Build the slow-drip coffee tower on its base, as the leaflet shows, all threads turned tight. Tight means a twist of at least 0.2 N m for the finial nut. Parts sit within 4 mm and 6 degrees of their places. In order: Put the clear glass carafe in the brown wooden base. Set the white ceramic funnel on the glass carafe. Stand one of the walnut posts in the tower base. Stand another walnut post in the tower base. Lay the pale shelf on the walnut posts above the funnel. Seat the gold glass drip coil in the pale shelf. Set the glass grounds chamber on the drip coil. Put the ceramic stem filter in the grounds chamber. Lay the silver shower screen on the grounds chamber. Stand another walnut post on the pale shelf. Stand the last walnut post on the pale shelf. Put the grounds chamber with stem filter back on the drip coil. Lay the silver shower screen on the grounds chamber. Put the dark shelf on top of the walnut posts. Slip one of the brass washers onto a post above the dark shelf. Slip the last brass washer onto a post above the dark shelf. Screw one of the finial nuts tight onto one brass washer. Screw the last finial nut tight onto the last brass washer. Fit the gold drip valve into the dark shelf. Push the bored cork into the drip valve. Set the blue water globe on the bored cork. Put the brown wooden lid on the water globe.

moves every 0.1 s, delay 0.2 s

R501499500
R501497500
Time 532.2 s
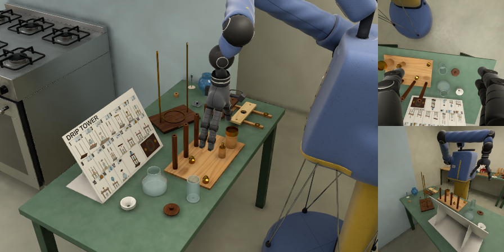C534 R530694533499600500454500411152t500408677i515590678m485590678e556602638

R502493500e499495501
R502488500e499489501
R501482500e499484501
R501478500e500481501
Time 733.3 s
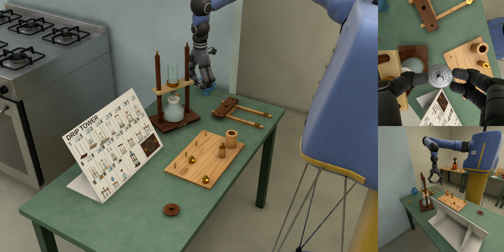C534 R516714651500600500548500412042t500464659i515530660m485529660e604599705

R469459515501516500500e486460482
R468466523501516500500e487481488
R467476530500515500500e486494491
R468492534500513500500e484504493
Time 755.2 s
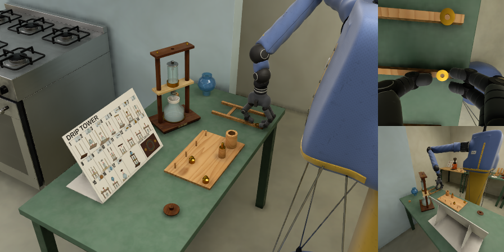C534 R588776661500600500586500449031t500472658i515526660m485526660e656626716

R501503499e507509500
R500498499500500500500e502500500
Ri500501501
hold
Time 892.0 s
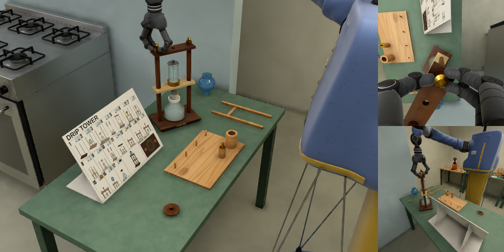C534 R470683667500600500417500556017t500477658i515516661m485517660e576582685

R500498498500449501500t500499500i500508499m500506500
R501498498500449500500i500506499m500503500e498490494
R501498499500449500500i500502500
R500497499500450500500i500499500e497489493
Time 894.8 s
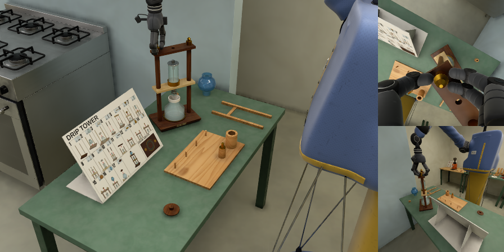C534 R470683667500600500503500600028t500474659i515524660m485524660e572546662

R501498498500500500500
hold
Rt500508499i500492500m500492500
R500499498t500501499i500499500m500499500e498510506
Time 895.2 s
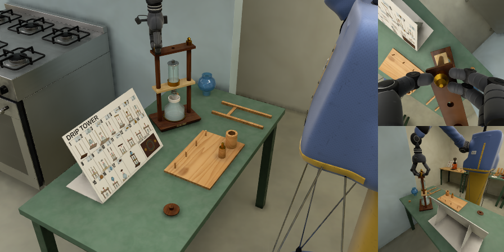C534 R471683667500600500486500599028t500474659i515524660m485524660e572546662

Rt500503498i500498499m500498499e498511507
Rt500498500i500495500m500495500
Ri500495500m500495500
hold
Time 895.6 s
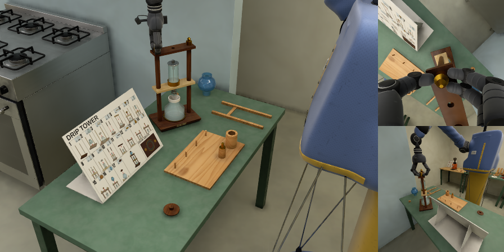C534 R470683667500600500486500599022t500477658i515521660m485521659e573547663

R501498498500512500500t500501500i500499500m500501500
R501498498500533500500t500503499i500498499m500499499
R501499499501548500500t500506498i500496498m500497499
R501500498501553500500t500507497i500494497m500495498
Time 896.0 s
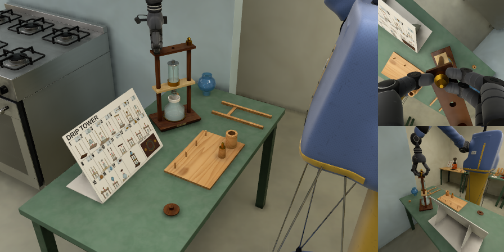C534 R470683667500600500499500600019t500476658i515518660m485518660e573548664

R501499498500554500500t500507497m500495498
R501499499500554499500
R502498499500553499500t500508497i500494498m500495498e498519510
R502498498501551500500
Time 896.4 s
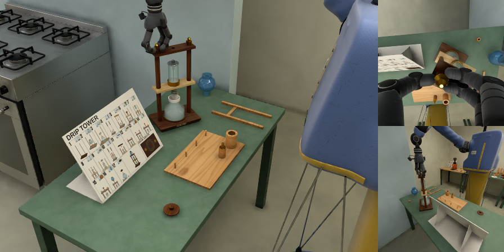C534 R470683666500600499570501571015t500479658i515516659m485515659e575556672

R502499498501551500500
R502499499500551500500
R502499498500551499500
R502499498501550499500e497517506
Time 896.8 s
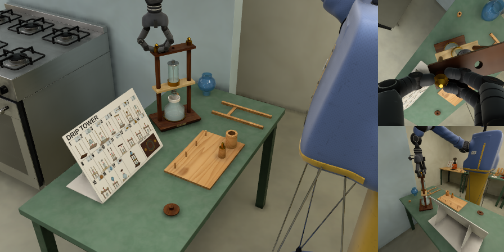C534 R470683667500600500600500502014t500478658i515515660m485514659e575563676

R502499498501551500500
R503499499501551500500
R503499499500550500500e498517506
R503499498500550499500
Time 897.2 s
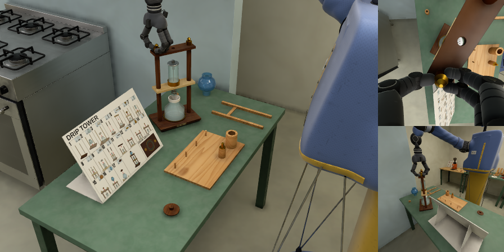C534 R470683666500600500581500441014t500478658i515515660m485514659e576570680

R503499498501551499500
R502499498501551500500e497515504
R503499499501551500500
R503499499501551500500
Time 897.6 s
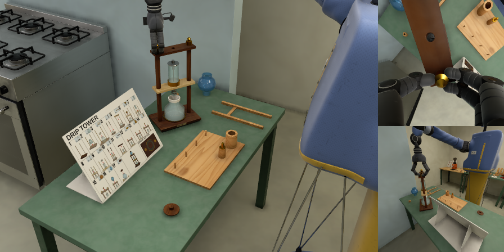C534 R470683666500600500509499400014t500479658i515515660m485515659e576576683

R502499498500551499500
R502499498500549499500e496513501
R502499498501549499500
R502499498501548499500
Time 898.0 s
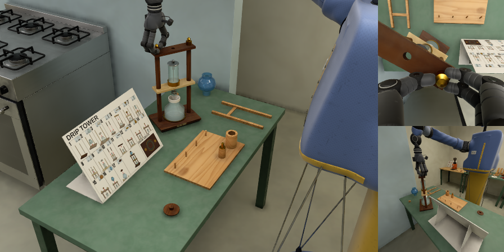C534 R470683667500600499438499421014t500480658i515516660m485516659e576582685

R501499498501548500500e496508500
R501499498501549500500e497503499
R501499498500549499500e496503498
R501499498500548499500e496503498
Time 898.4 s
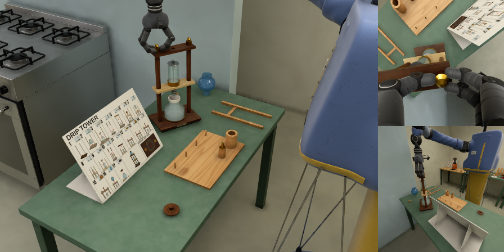C534 R470683667500600500402500481014t500480658i515516660m485516659e576585686

R500499499500548500500e496502498
R500499499500545500500e498502499
R501498499500529500500
hold
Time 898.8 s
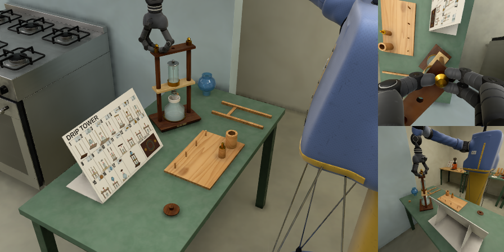C534 R470683666500600500414500550014t500479658i515516660m485515659e576585686

hold
hold
R501498498500500500500
hold
hold
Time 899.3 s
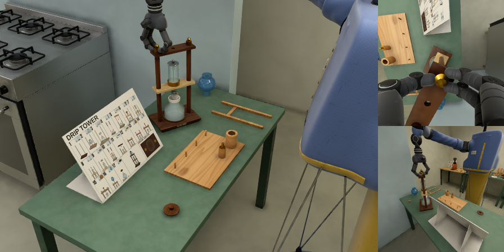C534 R471683666500600500423500564014t500479658i515516660m485516659e576585686

hold
R501498498500500500500
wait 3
R500499499t500505497i500496498m500496498
R500499499499495500500t500501499i500499499m500499499e496496496
R500499499499479500500t500499500i500501500m500501500
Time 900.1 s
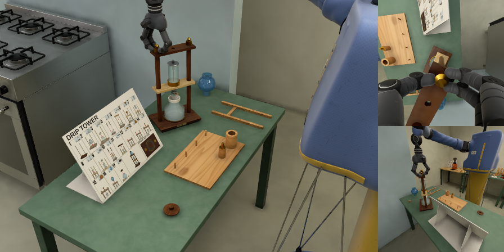C534 R471683666500600500424500565014t500479658i515516660m485516659e576585686

R500499499500461500500t500498500i500502500m500503500e497491495
R500499499500452500500t500497500i500503500m500504500
R501499499500449500500t500496500i500505500m500506500
R500499498499449500500t500495501i500507500m500506501e498490494
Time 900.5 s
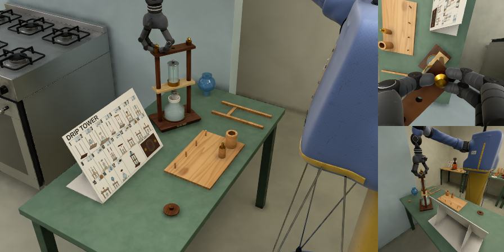C534 R470683667500600500405500532018t500477659i515518660m485517659e576582685

R500498498499449500500t500498500i500506500m500505501
R501498498500449501500
R501498499500449501500t500501500i500501500e499489495
R501498499500449500500t500501500i500499500
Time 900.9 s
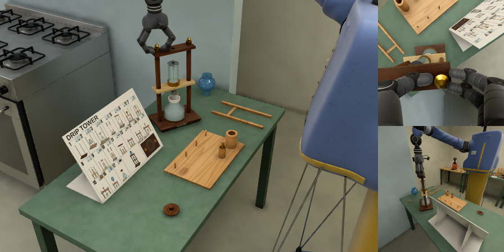C534 R470683666501600500409500458029t500473659i515525660m485523660e576577683

R500498498500450500500e496488492
R500498498499450500500
R501498499500449500500e497488492
R501498499500449501500
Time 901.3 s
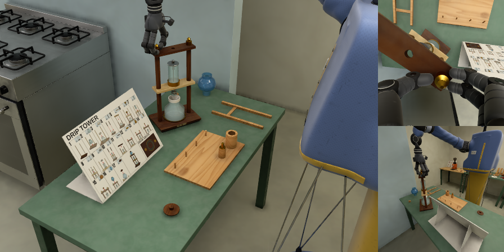C534 R470683666500600500463500407028t500474659i515525660m485524660e576571680

R500498498500449501500e497486490
R500499498499450500500
R500498498500450500500
R501498499500449501500e496486489
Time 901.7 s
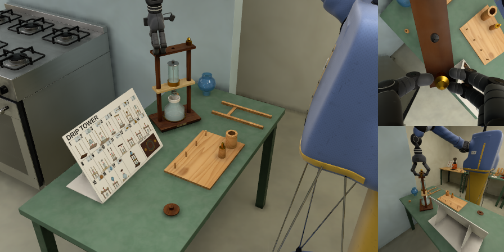C534 R470683666500600500537500407028t500474659i515525660m485524660e575564677

R501498499500448501500
R501498498499447500500
R500498498499447500500e494486485
R500498499500447501500
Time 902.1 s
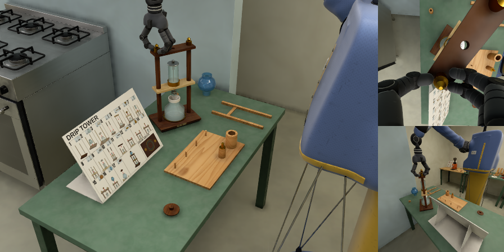C534 R470683667500600500586500449028t500474659i515525660m485524660e574557672

R500498499500447501500
R501498498500447500500
R501498498500449500500
R501498499499451501500e497498495
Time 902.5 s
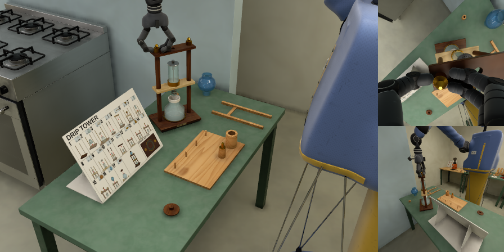C534 R470683667501600500594500535028t500474659i515525660m485524660e573549665

R501498499499452501500e499505503
R501499500500452501500e498506503
R501499499500451500500e496505501
R500498498500451500500e496505500
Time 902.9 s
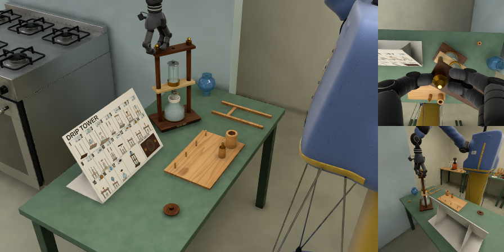C534 R470683666500600499546500589028t500474659i515525660m485524660e572546662

R500498498500463500500e497505501
R501498498500482500500
hold
hold
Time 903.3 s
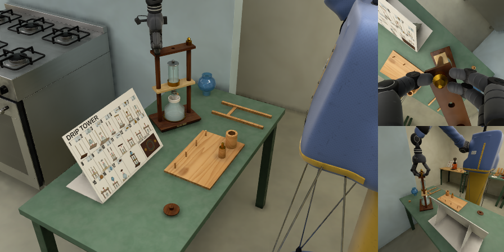C534 R470683666500600500487500599028t500474659i515525660m485524660e572546662

hold
Rt500508500i500492500m500495500
Rt500511500i500489500e498509506
Rt500502500i500495500m500495500
R501499499t500497499i500495500m500495500
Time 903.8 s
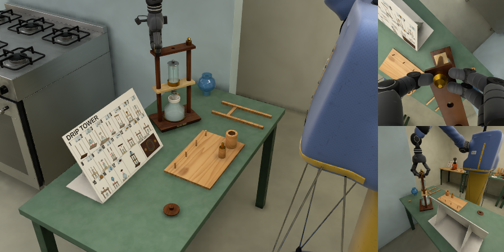C534 R471683666500600500486500599023t500477659i515521660m485522660e572546662

Ri500500499m500495500
R500499498500504500500t500501498i500499499m500500499
R501499497500522500500t500505498i500498499m500499499
R501499497500542500500i500497499
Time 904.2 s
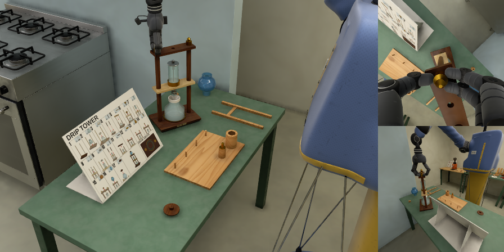C534 R470683666500600500487500599019t500475659i515517660m485516660e573547663

R502499498500552500500m500498499
R501498499501553500500t500504499i500496498
R501499499501553499500t500504498i500495498m500498499
R501499498500553499500t500505498m500498499
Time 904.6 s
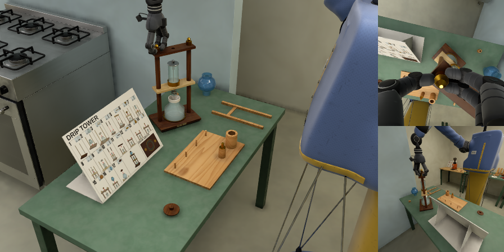C534 R470683666500600499546501589016t500478658i515517660m485517659e574553669

R501499498500552500500t500506497i500494497m500497498e499520511
R502499498501551500500t500507497m500496498
R502499498501551500500
R502498498500551500500
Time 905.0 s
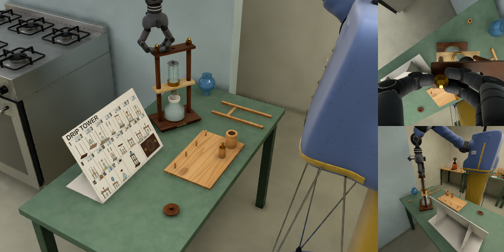C534 R470683666500600499595500532016t500478658i515516660m485516659e575561675

R502499498500551499500m500497499e497518507
R502499498500551499500
R502499498501551500500
R502499498501551500500
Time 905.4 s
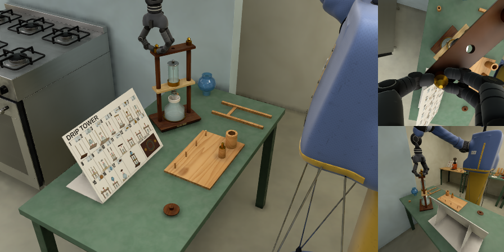C534 R470683666500600499591499457015t500478658i515515659m485516659e576567679

R502499498501550499500e497516504
R502499497500550499500
R502499497501550500500
R502499498501551500500e497516504
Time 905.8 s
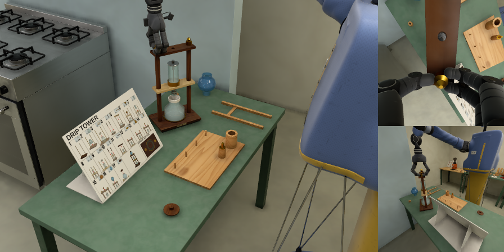C534 R470683666500600500537499407015t500478658i515515659m485516659e576574682

R502499498501551500500
R502499497500550499500
R501499497500549499500e496513501
R501499498501548500500
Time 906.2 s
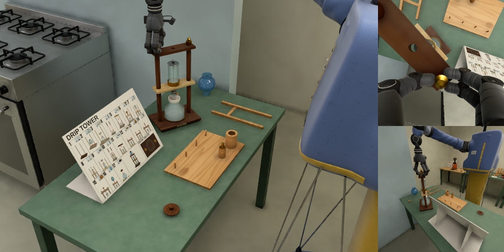C534 R470683666500600500464500407015t500478658i515515659m485517659e576579684

R501499497501548500500
R501499497500548499500e496512501
R501499498500549499500e496506499
R501499498501549499500e496504498
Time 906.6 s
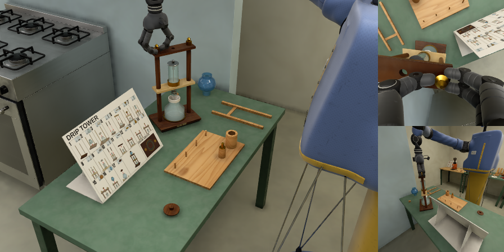C534 R470683666500600499411499454015t500479658i515515660m485518659e576584686

R501499498501549499500e496504498
R501499498501549500500e497503499
R501499499500549500500e497502499
R501499499500539500500t500507497i500494497m500491497
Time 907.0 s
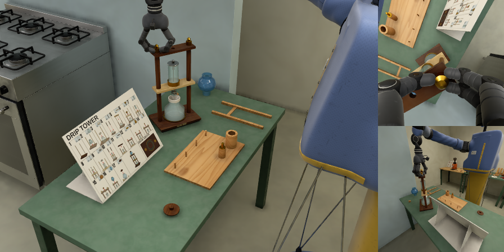C534 R470683666500600500403500524016t500479658i515515660m485519659e576585686

R501498499500521500500
hold
hold
R501498498
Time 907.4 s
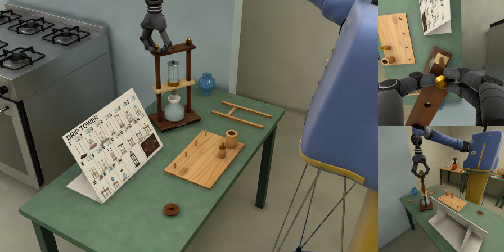C534 R470683666500600500423500564015t500479658i515514659m485519660e576586686

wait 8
Rt500505498i500496499m500492497
R501498498500497500500t500502499i500499499m500497499e498495497
R501498498500479500500t500499500i500501500m500501500e498489495
R501498498500460500500t500498500i500502500m500502500
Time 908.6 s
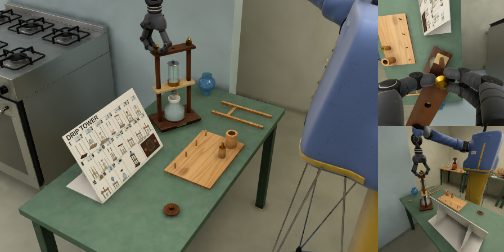C534 R470683666500600500423500564015t500479658i515514660m485519660e576586686

R500498499500451501500t500496500i500503500m500504500
R500498499500449501500t500495500i500504500m500504500e498492496
R500498498500449500500i500509500m500505500
R500498498500449500500t500499500m500502500e497490494
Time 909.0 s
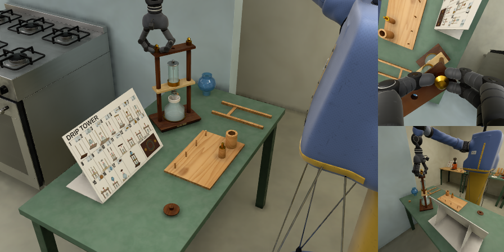C534 R470683666500600500401500512021t500476658i515517660m485522660e576581685

R501498498500449500500i500505500
R501498499500450500500e498489494
R501498499500450500500
R501498498499450500500e497489493
